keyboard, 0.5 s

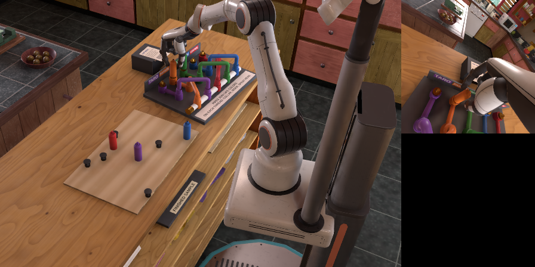R -61 1116 1731, -1 100 1, -73 -1 69, 9, tips 6 45 176, 37 87 178, 9 63 99, -14 58 88, -31 58 79. Base. Camera 1234, 3 65 76, 100 -5 0

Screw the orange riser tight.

> x9 thumb 10 8 -1 index -7 -9 -2
